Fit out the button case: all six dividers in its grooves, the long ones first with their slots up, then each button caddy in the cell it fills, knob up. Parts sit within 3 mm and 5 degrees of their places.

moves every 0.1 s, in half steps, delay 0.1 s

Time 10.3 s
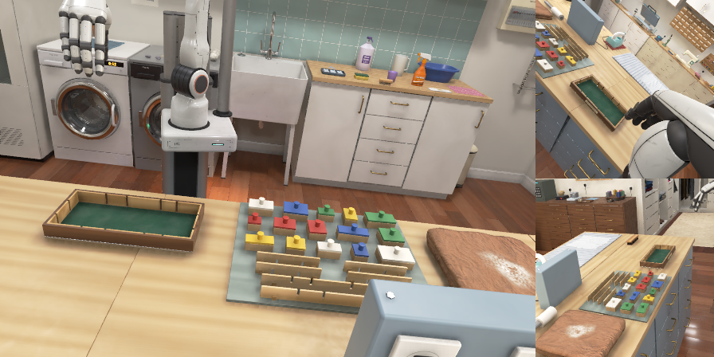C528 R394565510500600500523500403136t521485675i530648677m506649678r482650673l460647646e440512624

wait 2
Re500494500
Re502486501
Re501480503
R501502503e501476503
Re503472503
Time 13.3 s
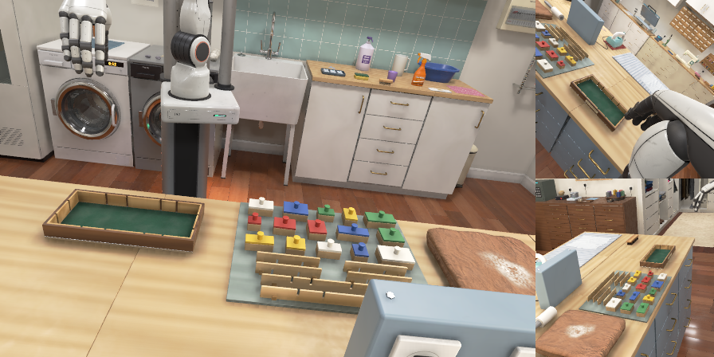C528 R394565510500600500523500403136t521485675i532648677m507649678r483608669l463622654e440481623

Rr503449428l508432436
Rr501487452l503471440
Ri501500500r501500482l501498470
Rr500501495l500502491
R506498496t500504501i500493501m500496500l501501495
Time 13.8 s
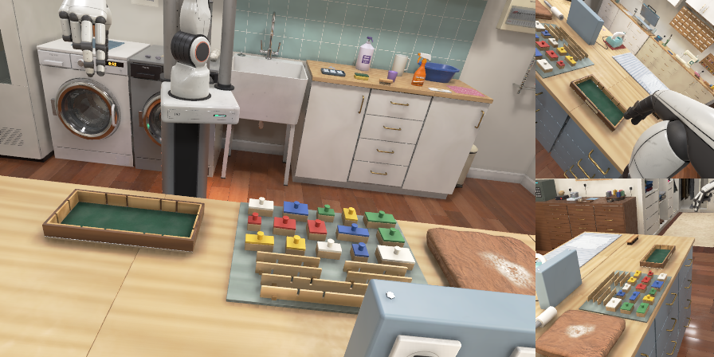C528 R394565510500600500523500403136t521484675i534648677m509649678r486557595l470555589e440481623

R522498485t500509501i500488501m500491500r500500499
R542500472500502500500t500511501i500486500m500488500
R559500459t500513500i500489500m500488500
R571500449500504500500t500512500i500488500m500488500
R580502443t500513500i500487500m500488500
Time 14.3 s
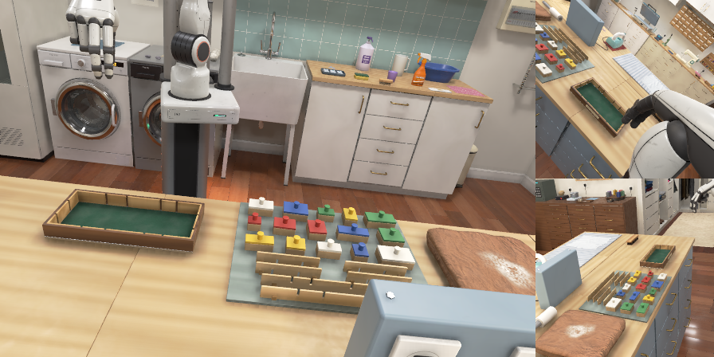C528 R404565503500600501522501402113t522499677i533631678m509635678r486557594l470555585e438481623

R584502443497504501500t500514500i500488500m500488500
R588504444496506501500t500513500i500488500m500488500
R590504445496506499500t500511500i500488500m500488500
R590504445496504499500t500510500i500488500m500488500
R587506446496504499500t500510500i500488500m500488500
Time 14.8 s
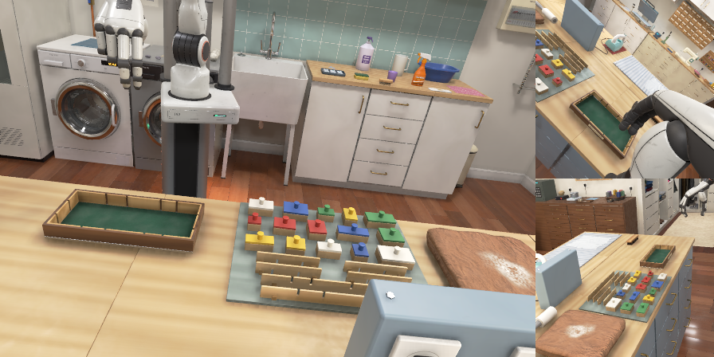C528 R430566486499600501517501401070t522520677i533609678m509613678r486557594l470555585e436481617

R589508447496506499500t500509500i500488500m500488500
R590508449t500509500i500488500m500488500
R591508452498504499500t500509500i500488500m500488500
R590510451498506499500t500510500i500488500m500488500
R591510452497506497500t500510500i500494500m500488500
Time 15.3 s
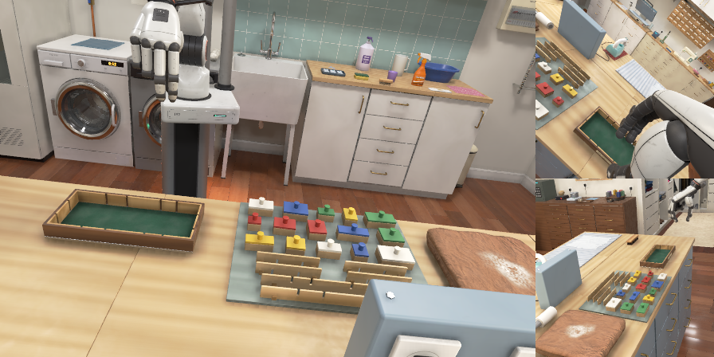C528 R452569473499600501512501401040t521533677i533591678m509596678r486557594l470555585e437482604

R593512452497504497500t500510500i500494500m500490500
R590512456498504499500t500511500m500495500
R589514457498504499500t500501499m500499499
R591514458496504499500t500508498i499495498m500495498r500500498l500500498
R593516459496506499500t500502500i500500499m500499500r501500500l501500500
